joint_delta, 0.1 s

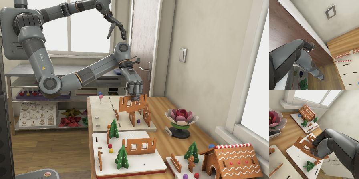R joints 7 33 8 107 -6 -110 75, 465 -526 203, 0 -2 -100, 6 -100 2, 2, tips 17 36 123, 24 54 124, 6 54 124, -14 43 56. L joints 98 54 -70 88 -104 80 -124, 606 36 428, 0 0 -100, -100 0 0, 96, tips 17 13 122, 29 -106 123, 6 -107 125, -18 -107 121. Torso joints 769. Base. Camera 28 -1312 513, 46 84 -29, 88 -46 8

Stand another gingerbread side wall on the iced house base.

R489502528433488537540499t501510497i499494498m500497498r500500500 B500500500
